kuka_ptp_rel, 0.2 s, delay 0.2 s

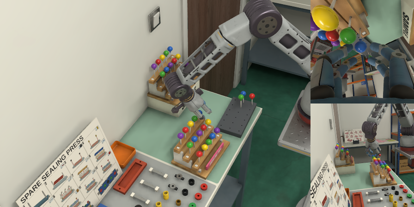R joints -38 39 96 -17 74 83, 674 240 176, -18 -51 -84, 83 -54 15, 36, tips 18 -27 147, 18 25 147, -18 20 147, -18 -20 147. Torso joints 463. Base. Camera 158 1352 1350, 41 -61 -68, -86 -51 -7

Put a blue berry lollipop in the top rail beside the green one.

PTP_REL {A1 0.09, A2 -1.76, A3 0.10, A4 0.26, A5 0.81, A6 0.67}
GRIP(22.2)
SET_thumb({thumb_x 0.0, thumb_y 5.4, thumb_z 0.0})
SET_index({index_x 0.0, index_y -6.3, index_z -0.3})
SET_middle({middle_x 0.0, middle_y -7.0, middle_z 0.0})
SET_ring({ring_x 0.0, ring_y 6.6, ring_z 0.1})
